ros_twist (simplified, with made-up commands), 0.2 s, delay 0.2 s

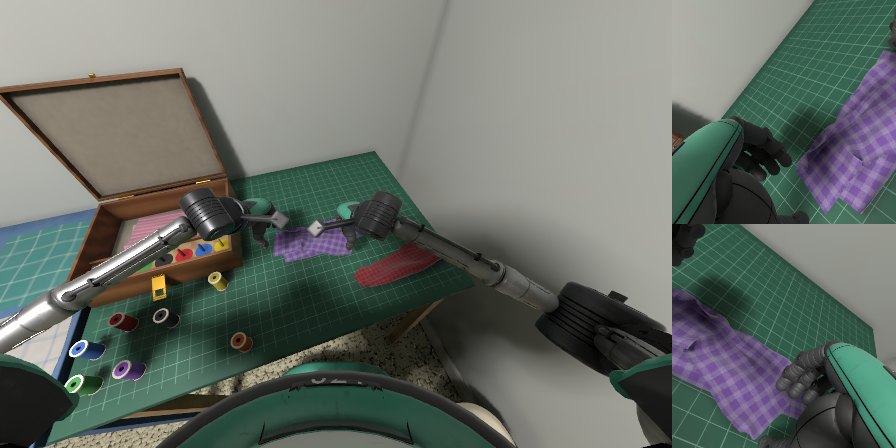R 435 -25 79, -1 3 -100, 97 25 0, 45, tips 15 17 125, 21 77 125, 4 77 125, -12 78 121, -28 79 110. L 430 167 98, 0 -1 -100, -100 9 -1, 45, tips 15 -17 124, 21 -77 125, 4 -77 125, -12 -77 121, -28 -79 109. Base. Head 0 48. Camera 108 0 550, 61 0 -79, 0 -100 0

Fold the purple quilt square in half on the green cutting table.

right_twist: {linear: {x: 0.011, y: 0.016, z: -0.017}, angular: {x: 0.00, y: 0.00, z: -0.13}}
right_gripper: {position: 0.045}
right_thumb: {thumb_x: 0.000, thumb_y: 0.000, thumb_z: 0.000}
right_index: {index_x: 0.000, index_y: 0.000, index_z: 0.000}
right_middle: {middle_x: 0.000, middle_y: 0.000, middle_z: 0.000}
right_ring: {ring_x: 0.000, ring_y: 0.000, ring_z: 0.000}
right_little: {little_x: 0.000, little_y: 0.000, little_z: 0.000}
left_twist: {linear: {x: 0.000, y: 0.000, z: 0.000}, angular: {x: 0.00, y: 0.00, z: 0.00}}
left_gripper: {position: 0.044}
left_thumb: {thumb_x: 0.000, thumb_y: 0.000, thumb_z: 0.000}
left_index: {index_x: 0.000, index_y: 0.000, index_z: 0.000}
left_middle: {middle_x: 0.000, middle_y: 0.000, middle_z: 0.000}
left_ring: {ring_x: 0.000, ring_y: 0.000, ring_z: 0.000}
left_little: {little_x: 0.000, little_y: 0.000, little_z: 0.000}
cmd_vel: {linear: {x: 0.000, y: 0.000}, angular: {z: 0.00}}
head: {pan: 0.00, tilt: 0.00}
